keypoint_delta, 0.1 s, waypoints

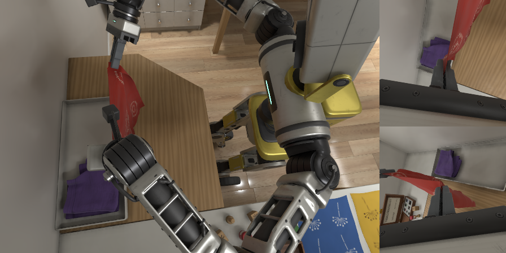R -173 511 358, -31 64 -70, -54 49 68, 3. L -148 507 96, -40 90 20, 92 38 13, 2. Base. Camera 1688, 8 94 32, 100 -8 0

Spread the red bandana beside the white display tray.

R500499501498503504503498498 L500500498497499501506502502 B500500500
